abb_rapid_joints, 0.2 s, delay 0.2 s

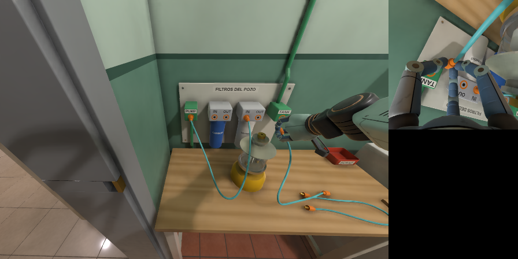R joints 22 -12 108 43 30 -140, 543 -115 227, 75 1 -67, -1 100 0, 10, tips 0 -19 145, 5 8 146, -9 6 148. Torso joints 21. Base. Camera 112 213 523, 82 3 -57, 4 -100 0
MoveAbsJ [22.1,-11.6,108.2,42.9,30.1,-139.8], vmax, fine, tool0;
g_MoveTo 10.3;
Set_thumb [0.0,-19.0,144.8];
Set_index [5.3,8.1,146.0];
Set_middle [-9.2,5.7,147.9];
Set_torso [21.2];
Set_base [0.0,0.0,0.0];

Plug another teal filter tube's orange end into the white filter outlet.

MoveAbsJ [16.4,-14.5,106.3,29.5,31.9,-124.6], vmax, fine, tool0;
g_MoveTo 0.0;
Set_thumb [0.0,-7.6,139.8];
Set_index [1.6,-1.8,141.9];
Set_middle [-5.9,-4.1,144.4];
